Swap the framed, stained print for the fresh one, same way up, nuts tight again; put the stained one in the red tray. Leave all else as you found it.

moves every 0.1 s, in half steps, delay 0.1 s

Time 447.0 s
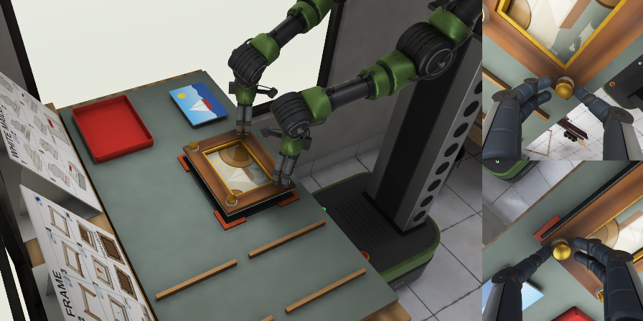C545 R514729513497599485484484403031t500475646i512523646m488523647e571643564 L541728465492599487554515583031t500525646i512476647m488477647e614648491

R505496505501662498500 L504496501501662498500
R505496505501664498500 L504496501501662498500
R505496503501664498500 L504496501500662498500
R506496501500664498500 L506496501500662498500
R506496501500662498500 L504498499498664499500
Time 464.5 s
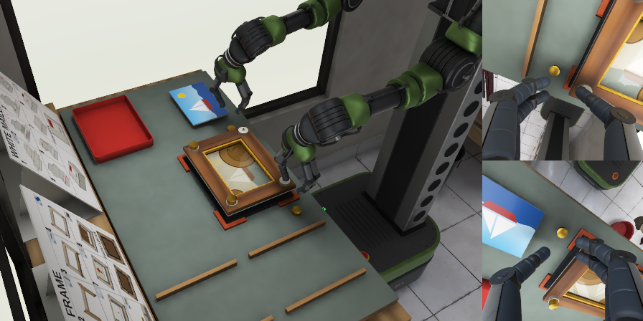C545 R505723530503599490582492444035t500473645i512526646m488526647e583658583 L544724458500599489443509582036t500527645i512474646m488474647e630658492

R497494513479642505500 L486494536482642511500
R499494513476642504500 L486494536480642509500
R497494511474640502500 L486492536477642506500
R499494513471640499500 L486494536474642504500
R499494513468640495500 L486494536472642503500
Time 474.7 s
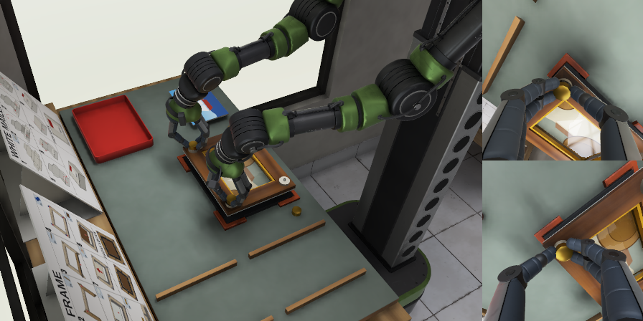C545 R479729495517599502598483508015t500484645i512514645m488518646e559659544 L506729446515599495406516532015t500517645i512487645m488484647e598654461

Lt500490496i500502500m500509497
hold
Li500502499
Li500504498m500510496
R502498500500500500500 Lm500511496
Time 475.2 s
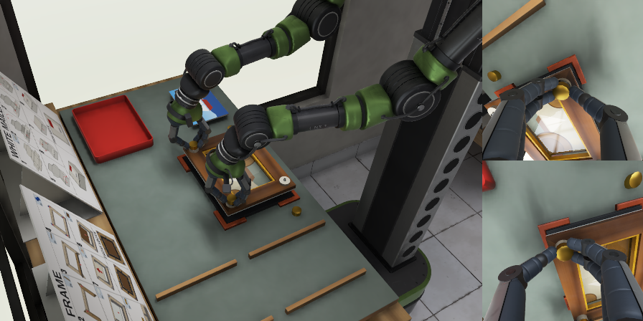C545 R479729494513599505592485535015t500485644i512515645m488518646e560660545 L506729446514599499401514504016t500516645i512485646m488482647e600656462

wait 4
Rt500511495i500493497m500490496
hold
hold
hold
R501496498500506500500t500506498i500496499m500495499 L502496500500506500500t500495498i500502499m500506498
R501494498499518502500t500500501i500500501m500500501 L502496501500518500500t500501500i500501500m500501500
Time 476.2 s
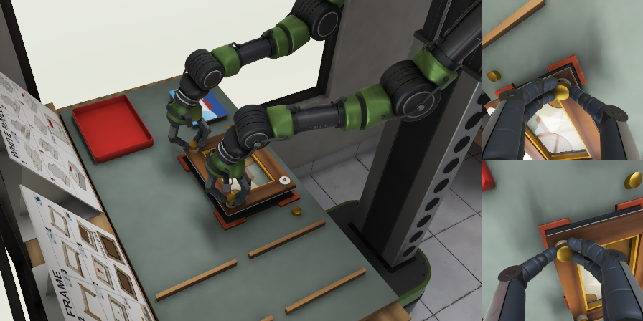C545 R479729494514599506593485534015t500485644i512515645m488519646e559659545 L506729446514599499401514504016t500516645i512485646m488482647e600655462

R503494497499554502500t500498500i500502500m500501500 L502498501500556500500t500502500i500499500m500499500
R504496499499594502500t500497500i500502500m500502500 L503498503500596500500t500503500i500497500m500497500
R504498499500630500500t500497499i500504499m500503499 L505498503500628500500t500503500i500496500m500496500
R500498502500650500500t500497500 L505500505502648500500t500505500i500494500m500494499
R501498504502658501500t500498500i500503500m500501500 L503498503502658501500t500505500m500496499
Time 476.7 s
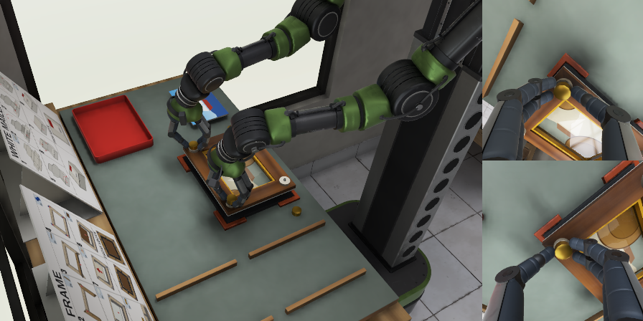C545 R480729494515599497598485484023t500480645i512518645m488522646e559659543 L506729446513599492416515552023t500521645i512482646m488479647e598654461

R501496506502662501500t500499500 L503498503502662501500t500505500i500496500
R501496506503662503500t500498500 L503496505504662501500t500502500
R501496506502664501500 L505496505504662501500
R503496503502662501500 L505496503504662499500t500499500m500501500
R505496503504662499500t500499500i500501500 L507496502502662500500
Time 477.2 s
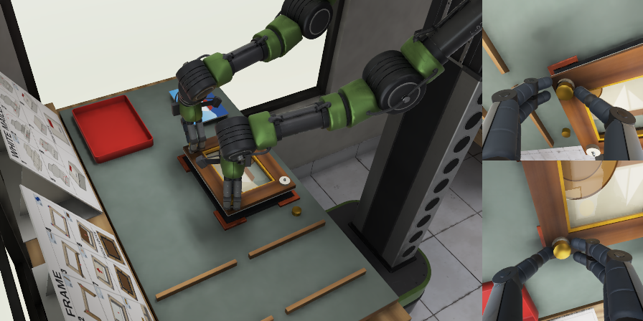C545 R480729494504599485530484406026t500478645i512520645m488522646e552653537 L506729446499599485509515598032t500526645i512477646m488476646e587646457

R505496503504662499500t500499500i500502500m500501500 L507496502502664500500
R507496502501662498500 L509496502501662498500
R507496502501662498500t500499500 L508494500501662498500
R507496502501662498500 L508494500501662498500
R504496501501662498500 L508494500500664498500
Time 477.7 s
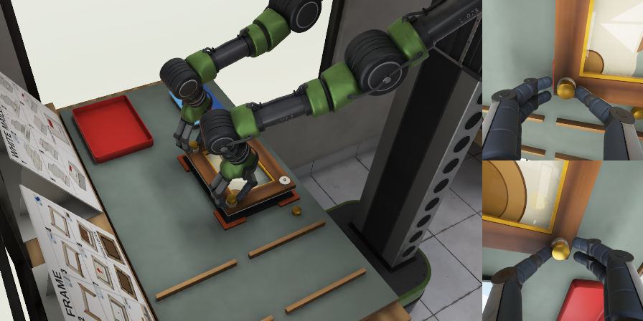C545 R480729494489599489428485432029t500476645i512522646m488523646e544647534 L506729446486599495592515535031t500525645i512477646m488477646e576635457

R506496499501664498500 L508494498500664498500
R506498499500664498500 L508496498498662499500
R505496497500664498500t500501500 L505496497498662499500
R503496497500662498500 L503496497498662499500
R503496497498662499500i500500501 L503496497498664499500
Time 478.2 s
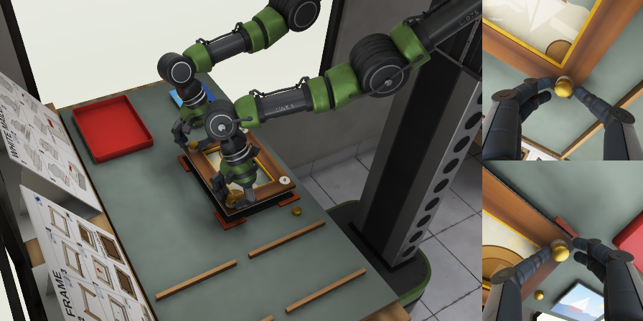C545 R479729494486599507412485545030t500476645i512522646m488523646e545651540 L506729446490599512564515425031t500525645i512477646m488477646e582642463

R503498497498662499500 L503498497496662499500
R504498499498664499500t500499500i500501500 L503498497496662501500
R501498498498664499500i500501500 L502498500496662501500
R502498500498662500500 L502498500498662500500
R500498498496658501500 L500498500498660500500
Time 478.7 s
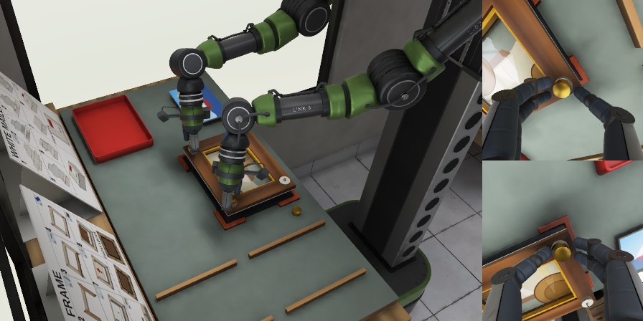C545 R479729494501599516502484599031t500475645i512523646m488523646e554657545 L506729446506599514460515410031t500525645i512477646m488477646e594652465

R500498498497654503500 L500498498499654502500
R499496496497622503500 L497496497497622505500
R499496496497576503500 L497496497497576505500
hold
L502500500500514502500
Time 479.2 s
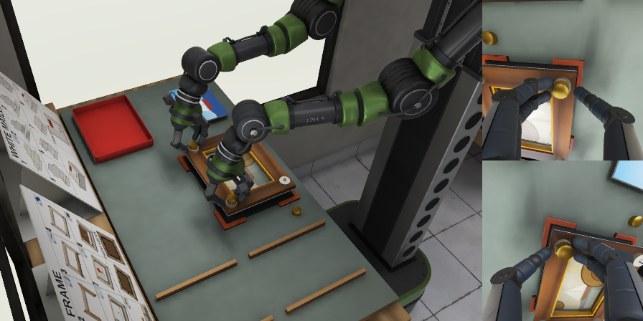C545 R479729494510599510567486573031t500475645i512523646m488523646e559659546 L506729446513599505410514460031t500525645i512477646m488477646e599655464

hold
hold
R504498499
hold
Rt500508500i500492500m500492500 Lt500492500i500508500m500509500
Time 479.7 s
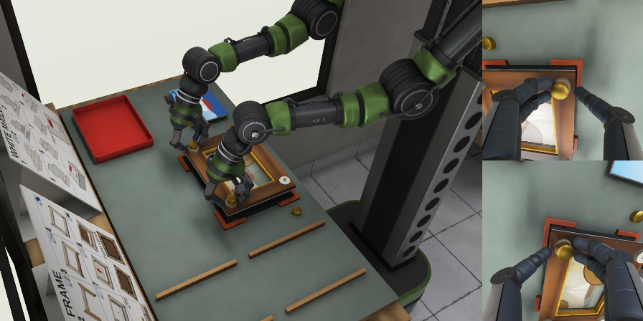C545 R479729494510599509570486570031t500475645i512523646m488523646e559660546 L506729446513599505408514463031t500525645i512477646m488477646e599655463

R504498501t500501500i500499500m500499500 L504496501t500499500i500501500m500501500
R504498501502500500500t500504499i500497499m500496499 L506496501500498500500t500495499i500504499m500504499
R504498501t500504500i500496500m500501500 Lt500496500i500504500m500499500
R504498499500484500500t500503501i500496501 L504498499500484500500t500496500i500504500
R504498499500462500500t500503501i500497501 L504498499500462500500t500497501i500503501
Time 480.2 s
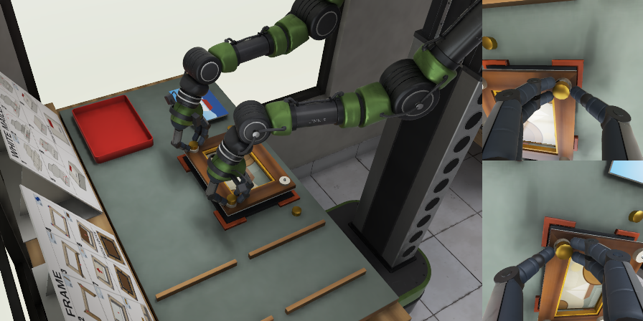C545 R480729494510599510569486570021t500481645i512518646m488520646e559660546 L506729446512599506409514462021t500519645i512482646m488480646e600656464

R504500501500426500500t500504500i500501500 L504500499500426498500t500502500i500504500
R506500501500392500500t500502499i500498499m500499500 L504500499500390498500t500498499i500501499m500502499
R506500501500364500500t500505498i500495498m500496499 L506498499500364500500t500494498i500502499m500505499
R506498501498350500500 L504498499498350500500t500493498i500503499
R508496498498344499500t500506498i500496499m500496499 L504496499496344501500t500493498i500504499m500505499
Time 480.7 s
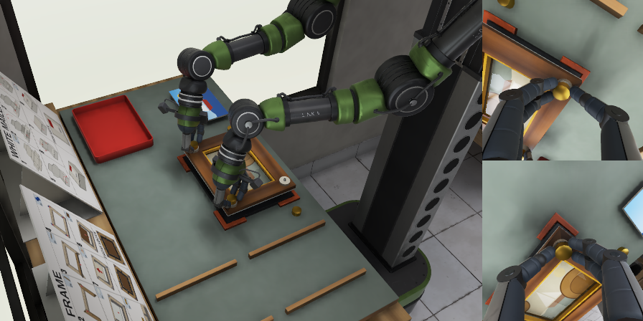C545 R480729494502599515516484597018t500482645i512516646m488519646e557659546 L507729446508599513448516416018t500518645i512485646m488481646e597654464

R508496500498342499500t500507497i500496499m500497499 L504496499496342501500t500493497i500505498m500505498
R507496502498342499500t500508497m500496499 L504494499496342499500t500492497i500506498m500506498
R507496502498342499500t500509497i500495499m500495499 L504494499498342499500i500507498m500507498
R507496504500342498500i500494498m500494498 L506494501498342499500
R505496505500342498500t500509496 L506494501500342498500
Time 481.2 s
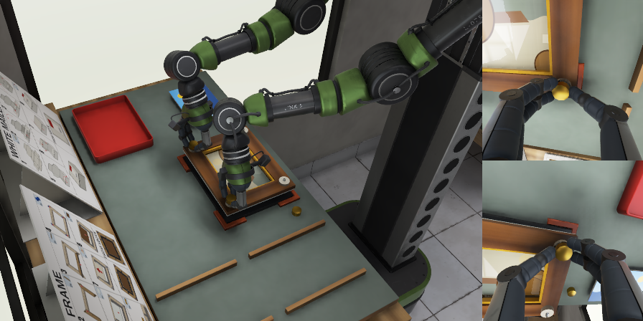C545 R480729494487599509421485560016t500483645i512515646m488518646e548653542 L507729446492599513549515414016t500516644i512485646m488482646e586646464

R503496505501342498500 L504494499500342498500m500506498
R501496506501342498500 L504494499500340498500
R501496506503342497500m500496499 L504494499500340498500
R499494506504342499500 L504494499501340498500
R499494506504342499500 L504494499502340500500
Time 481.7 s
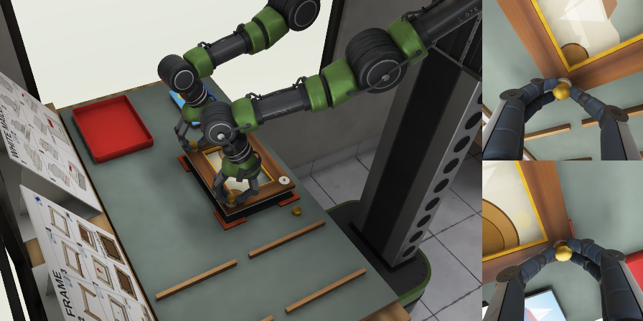C545 R481729494488599491415485449016t500483644i512514646m488517646e543647535 L507729447485599497598515513016t500517645i512485646m488483646e576636459

R497494505502342501500 L502494500502340500500
R497494505502342501500 L502494500502340500500
R497494503502340501500 L502494500504340499500
R494494501503340503500 L502496500504340501500t500490497i500505498m500503499
R494494499503340503500 L502496500504340501500
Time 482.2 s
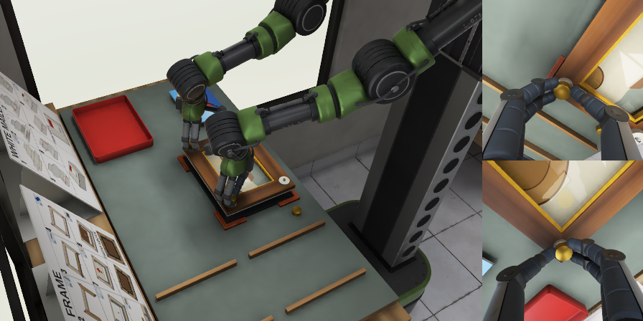C545 R480729495502599484505484401016t500483644i512514646m488517646e549651535 L506729447496599485534515593016t500518645i512486646m488484645e583643457

R496494499501342504500 L501496498503340503500
R495494497501342504500 L501496498503340503500
R497494497501340504500 L501496498503340503500
R499494494501340504500 L501496498501342504500
R501494494499342504500 L501496498501344504500
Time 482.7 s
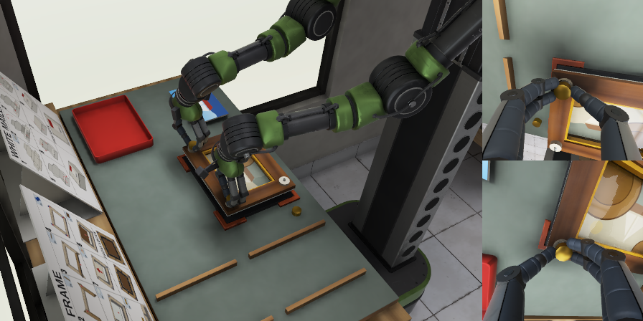C545 R480729495515599494590484459016t500483644i512514646m488517646e557657541 L506729447511599489433516573016t500518645i512486646m488484645e595652459

R501494494497346505500 L503496497501346504500
R501494494497372505500 L501496498501372506500
R501494496497418505500 L502494500499416506500
L502496500
hold
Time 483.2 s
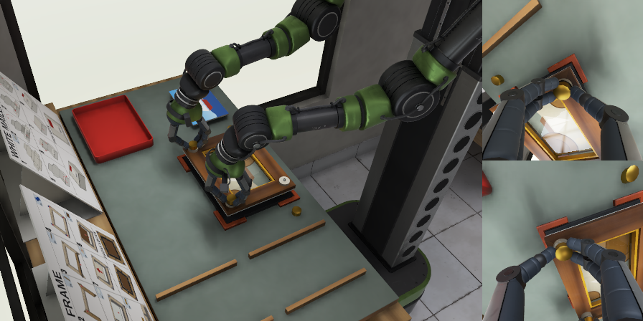C545 R479729494514599505593485533016t500483644i512514646m488518646e560660545 L506729446514599499401514506016t500518645i512486646m488484646e600656462

Rt500509498m500494498
hold
hold
R503496497500506500500t500504498i500497499m500497499 L502496500500506500500t500495498i500502499m500502499
R503496497500518500500t500500499i500499500m500499500 L504496501500518500500t500501500i500501500m500501500
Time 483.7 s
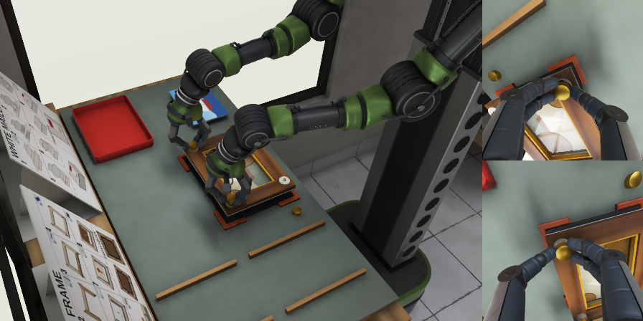C545 R479729494513599505593486535016t500483645i512515646m488518646e560660545 L506729446514599499401514504016t500517645i512486646m488483646e600656462

R504496499500556500500t500498499i500501500m500501500 L504496501500556500500t500502500i500499500m500499500
R504496501500596500500t500497500i500503500m500503500 L505496503500596500500t500503500i500498500m500497500
R504496501500630500500t500497500i500504500m500504500 L505496503500628500500t500503500i500496500m500496500
R503498503500650502500t500497500i500504500m500503500 L503498505502648500500t500503500i500495500
R501498506502658501500 L503498503502658501500
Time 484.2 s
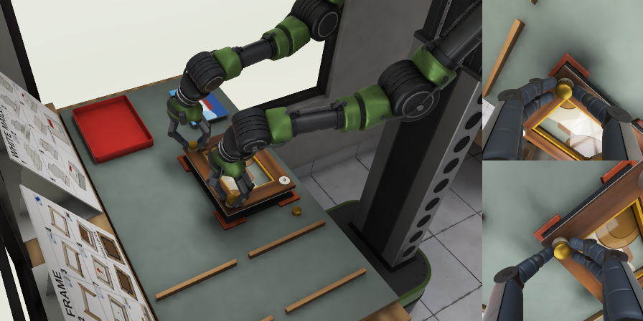C545 R480729494515599496595484474025t500478645i512519646m488522646e558658542 L507729446512599490422516561025t500523646i512482646m488480646e597654460

R501498506502662501500 L503496503502662501500t500501499i500498500
R501498506502662501500 L503496503504662501500
R503498503502662501500i500502500 L505496505504662501500
R503496503504662501500t500499500i500503500m500501500 L505496503504662499500i500498500
R505496503504664499500 L507496502502662500500m500499500
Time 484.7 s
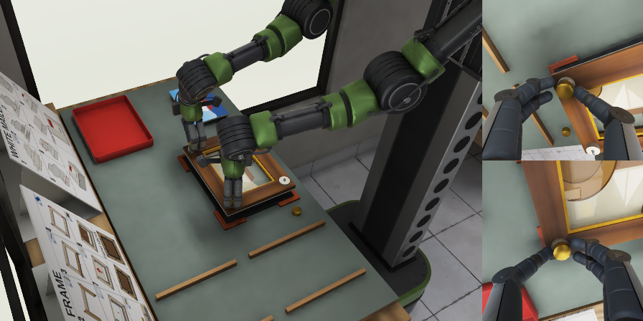C545 R480729494505599485530484406027t500477645i512521646m488522646e552654537 L507729446499599485509515598028t500524645i512480646m488479646e588647457

R505496503504664499500t500498500 L507496502502662500500t500500501i500497500
R507496502502662500500m500501500 L507496502501662498500
R507496502502662500500 L506496501501662498500m500499501
R507496502501662498500 L508494500501664498500
R504496501501662498500 L508494500500664498500
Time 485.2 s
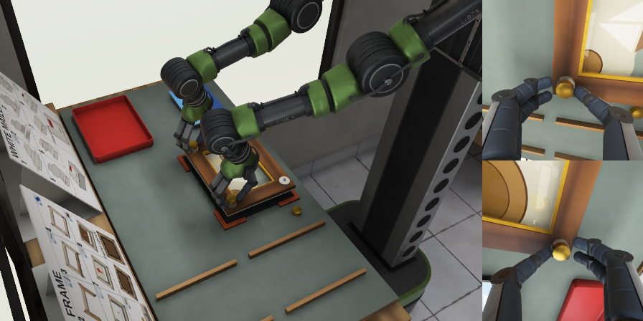C545 R480729494489599489428484432030t500475645i512523646m488523646e544648534 L506729446486599495592515535030t500524646i512477646m488478646e577636457

R504496501501662498500 L508496498500664498500m500499500
R504496499500662498500 L508496498498662499500
R506496499500662498500 L505496497498662499500
R506498499498664499500 L505496497498662499500
R505498497498664499500 L503496497498662499500
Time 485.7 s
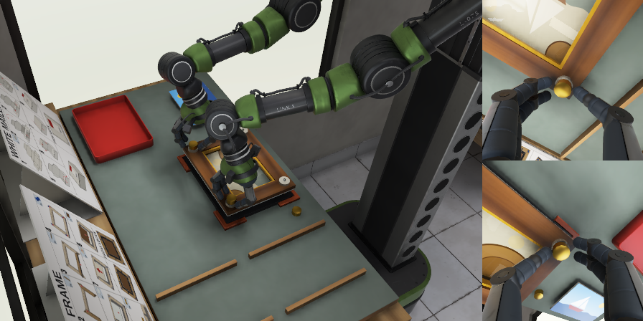C545 R480729494486599507412484544031t500475645i512523646m488523646e546651540 L506729446490599512564515425030t500524646i512477646m488476647e582643463

R503498497498664499500 L503498497498662499500
R501496498498662499500 L502498500496664501500
R501496498498662499500 L502498500496664501500
R501498498498662500500 L502498500496662501500
R501498498496660501500 L500496498499658502500
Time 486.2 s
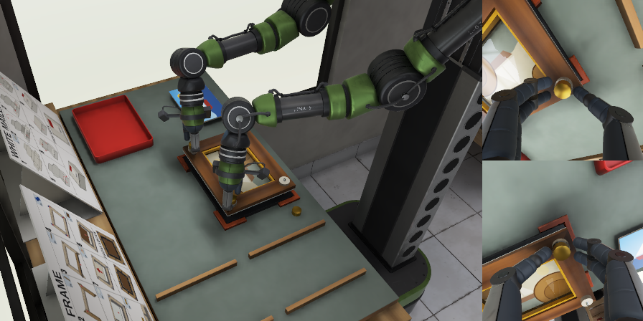C545 R480729494499599516491484598031t500475645i512523646m488523646e553656545 L506729446505599515470515406030t500524646i512477646m488476647e592651465

R500498498497654503500 L500498498499654502500
R500498498497622503500 L497498497499622504500
R499496496497576503500 L497498497497576505500
L500498498
hold
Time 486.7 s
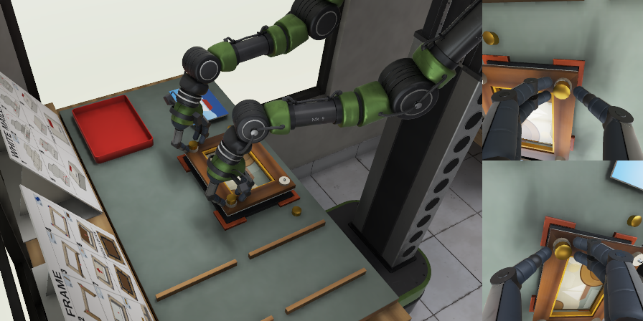C545 R480729494510599510568486572031t500475645i512523646m488523646e559660547 L506729446513599506410514460030t500524646i512477646m488476647e599655464

hold
L502498500500502500500
hold
L504498499
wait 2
L502498501
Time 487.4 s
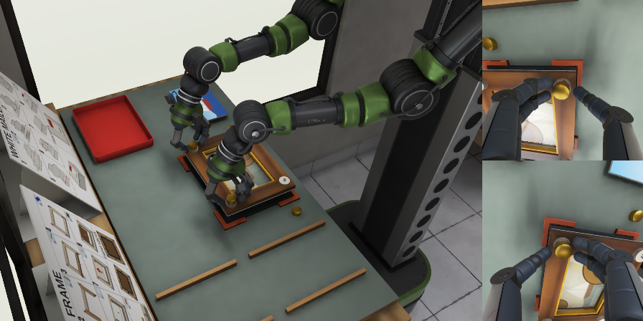C545 R480729494510599510570486570031t500475645i512523646m488523646e559660547 L506729446513599505408514463030t500524646i512477646m488476647e599656464

R504498499
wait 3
Rt500503500i500496500m500496500 Lt500495500i500504501m500505500
Rt500510500i500490500m500490500 L504500501i500510501m500511500
R500500502t500502500i500498500m500498500 L504500501500498500500t500495500m500510500
R500500502500494500500t500501500i500498500m500498500 L504498501500494500500t500495500i500506500m500505500
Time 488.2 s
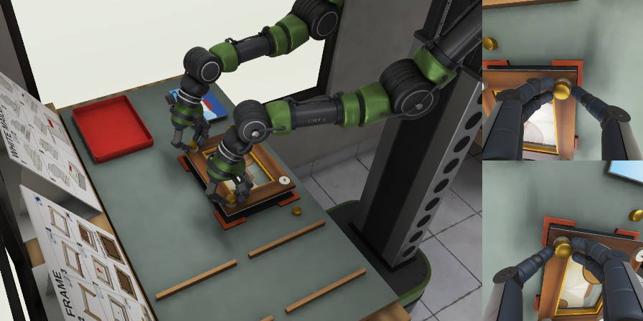C545 R480729493510599510570486570021t500480645i512518647m488518646e560660547 L506729446513599505408514463021t500520646i512482647m488482647e599656464

R502498500500476500500t500499500i500499500 L502498500500476500500t500499500m500502500
R504498499500450500500t500505499i500495499m500496499 L502498500500450500500t500495498i500503498m500504498
R506498499500412500500t500509498i500493498m500493498 L504500499500412500500t500492496i500506497m500507497
R506498501500380500500t500511496i500491497m500491497 L504498499500380500500t500493497i500504498
R506498501500358500500t500508498i500493498m500494499 L504498499500358500500t500493498i500504499
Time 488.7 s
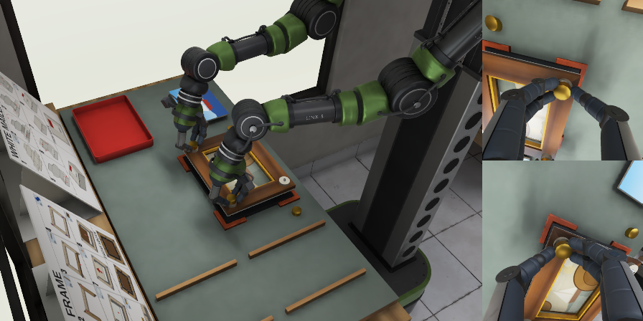C545 R480729494505599514537485592017t500482645i512516646m488516646e557659546 L507729446511599511430515430016t500518645i512486646m488484647e598655464

R506498501498346500500t500509497m500495499 L506496499498346500500t500493498
R506496501498342500500i500493498m500495499 L505496497496342501500t500492498i500504499m500507498
R506498501498342499500m500494498 L506496499496342501500t500491497i500505498m500508497
R505498503498342499500 L506496499498342500500t500490497i500506498m500509497
R505496503500342498500 L504496499498342499500
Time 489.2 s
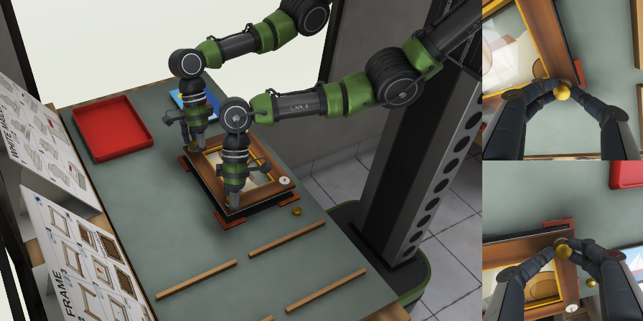C545 R480729494491599513447485583016t500482645i512515646m488515646e551655544 L507729446497599515517515403016t500518645i512486646m488484647e590650465

R505496503500342498500 L504496499498342499500
R503496503501342498500 L504496499500342498500
R503496505501342498500 L504496501500342498500
R503496505501340498500 L504496501500340498500
R501496506501340498500 L504496501500340498500
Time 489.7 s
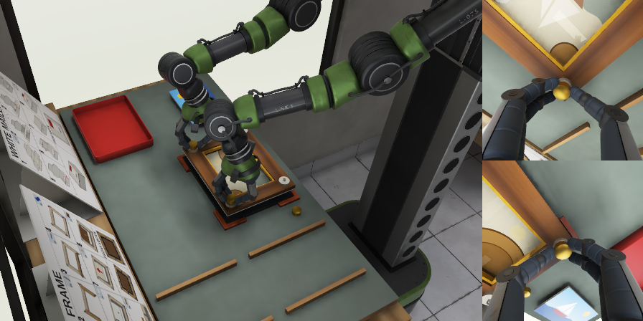C545 R480729494485599498402484492016t500482645i512515646m488515646e544649538 L507729447486599504594515469016t500518645i512486646m488484647e579639462

R501496504504342499500 L504496501502340500500
R501496504504342499500 L504496499502340500500
R499496504504342501500 L504496499502342500500
R499496502502340501500 L502496500502340501500
R499496502502340501500 L502496500502340501500
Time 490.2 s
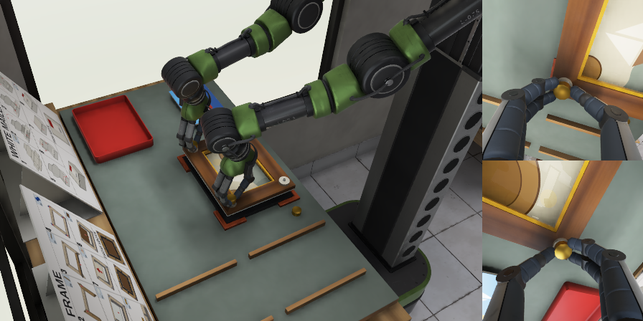C545 R480729494497599485471484406016t500482645i512515646m488515646e546649535 L506729447492599488564515576016t500518645i512486646m488484647e579639457

R499496502503340503500 L502496500503340503500
R498496500503342503500 L502496500503340503500
R500496500503342503500 L502496500503340503500
R500496498503342503500 L502496500503340503500
R500496498501342504500 L501498498503340503500
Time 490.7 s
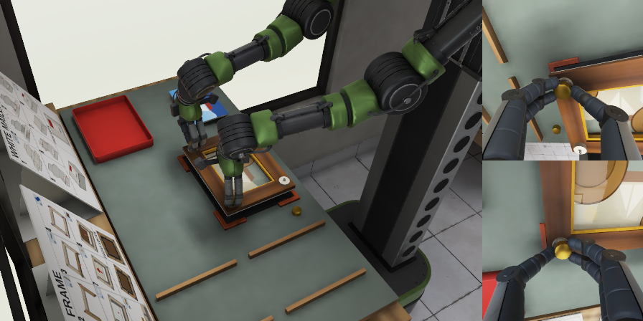C545 R480729494510599488562484423016t500482645i512515646m488515646e553654538 L506728447505599485473516595016t500519645i512487646m488485646e589648458

R501496498500342502500 L501498498501340504500
R501496498500344502500 L501496498501342504500
R501496498499352504500 L501496498499350506500
R501496498499390504500 L500496498499390506500
R500496498499436504500 L500496500499436506500
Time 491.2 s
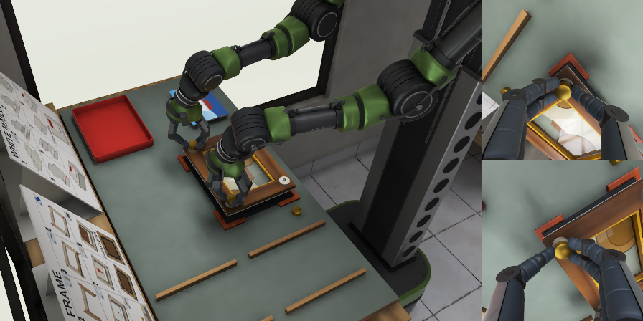C545 R480728494515599503597484517016t500482645i512515646m488515646e559659544 L506728446516599497404516522016t500519646i512488646m488485646e598655461

hold
hold
hold
Lt500488495i500504498
Rt500507498i500494498m500495499 Lt500492497i500502499m500505498
R502496501498506500500t500503499i500498499m500498499 L500496500500504500500t500497499i500501499m500502499
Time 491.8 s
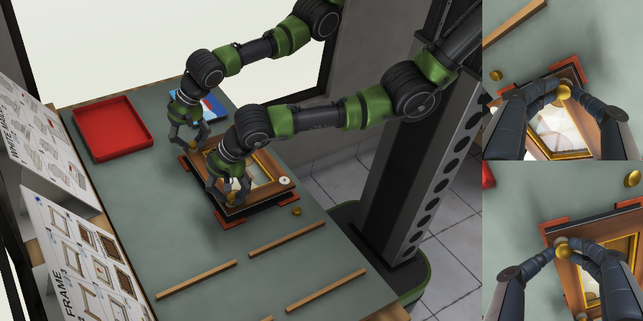C545 R480728494513599506593486535016t500483645i512516646m488516646e560660545 L506728446514599500401514504016t500519645i512487646m488485646e600656462

R502496501500516500500t500499500i500501500m500501500 L502496501500514500500t500501500i500501500m500500499
R503498503500552500500t500498500i500502500m500502500 L502498501500552500500t500503500i500499500m500499500
R503498503500596500500t500497500i500503500m500503500 L505498503500596500500t500504500i500498500m500498500
R503498505500630500500t500496500i500504500m500504500 L505498503500632500500t500504500i500496500m500496500
R501500506500650500500t500495500i500505500m500505500 L503498505500650502500t500506500i500492500m500493500
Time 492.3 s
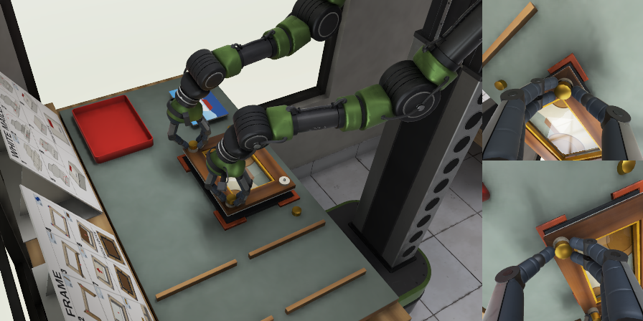C545 R480728494515599501599485504022t500480645i512519647m488519646e559659543 L506728446514599495407515535022t500522645i512485647m488483646e598654461

R501498504502658501500t500495500 L503498503502658501500t500504500
R501498504502662501500t500497500 L501496504502662501500t500501500
R501496504502664501500t500499500 L503496503504662501500
R503496505502664501500 L503496505504662501500t500498500
R503496503504662501500 L505496503504662499500
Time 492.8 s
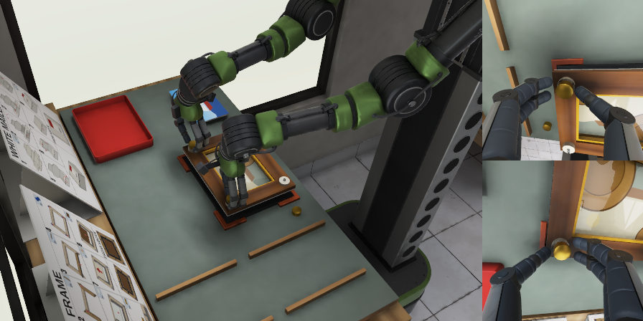C545 R480729494510599488559484421031t500475645i512523647m488523647e554655538 L507729446504599485477516596032t500526645i512477647m488476646e590649458

R505496505504662499500 L507496504502664500500
R505496503504662499500 L507496502501664498500
R507496502502662500500 L509496502501662498500
R507496502502662500500 L508496500501662498500
R507498502501662498500 L508496500501662498500
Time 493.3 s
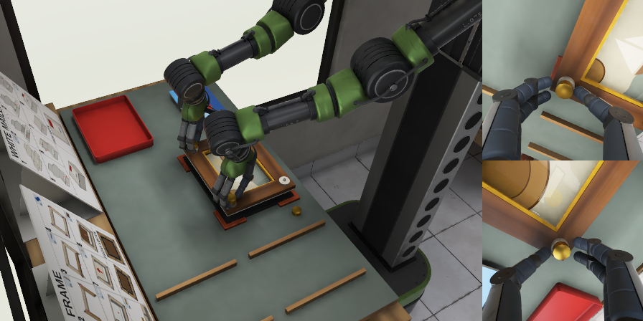C545 R480728494493599486454485412031t500475645i512523647m488523647e545648534 L506729446488599490576515563031t500525645i512477647m488476646e579638457

R506496501501662498500 L508496500501662498500
R506496499500662498500 L506494499500662498500
R506496499500664498500 L506496499498662499500
R506498499500664498500 L505496497498664499500
R504498499499664496500 L505496497498664499500
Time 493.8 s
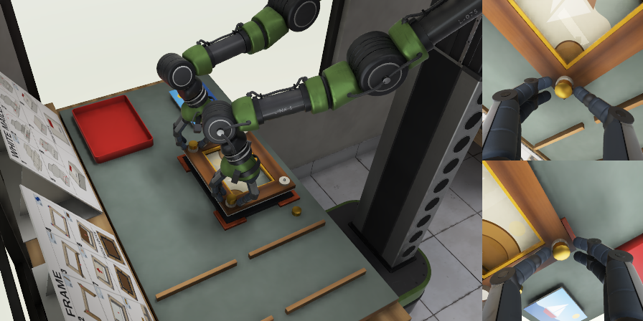C545 R480728494484599502402484513031t500475645i512523647m488523647e545650539 L506729446487599508585516450031t500525645i512477647m488476646e581641462

R503498497497662497500 L503496497498664499500
R503498497498662499500 L503498497496662499500
R503498497498662499500 L501498498496662501500
R501496498498664500500 L502498500496662501500
R501496498498662500500 L502498500498662500500
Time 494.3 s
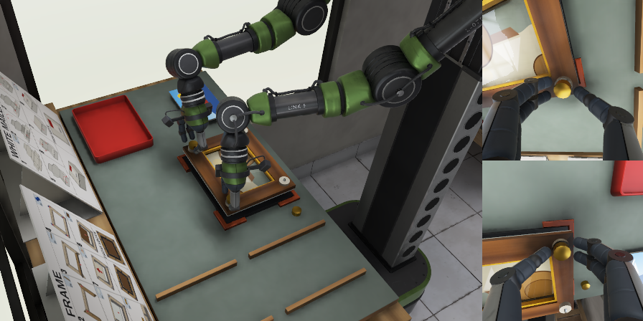C545 R480729494494599514459485590031t500475645i512523647m488523647e551655544 L506728446499599515503515401031t500525645i512477647m488476646e590649465

R500496498498658500500 L502498500498658500500
R500498498497654503500 L500498498499654502500
R499498496497622503500 L497498497497622505500
R499498496497576503500 L497496497497576505500
hold
